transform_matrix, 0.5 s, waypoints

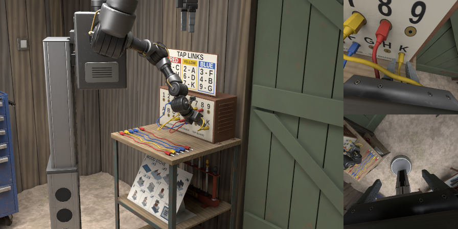R 380 -77 1443, 0 0 -100, 0 -100 0, 110. L 589 386 915, 68 38 -63, 49 -87 0, 26. Base. Camera 1 -1576 1510, 20 94 -26, 98 -21 2
right matrix: 1.000 0.000 -0.002 0.380 0.000 -1.000 0.000 -0.077 -0.002 0.000 -1.000 1.443; gripper: 0.110
left matrix: 0.553 0.486 0.677 0.589 0.309 -0.874 0.376 0.386 0.774 0.001 -0.633 0.915; gripper: 0.026
base: 0.000 0.000 0.000

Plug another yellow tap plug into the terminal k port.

right matrix: 1.000 0.000 -0.001 0.379 0.000 -1.000 0.001 -0.078 -0.001 -0.001 -1.000 1.444
left matrix: 0.578 0.452 0.679 0.506 0.289 -0.892 0.347 0.340 0.763 -0.004 -0.646 0.991
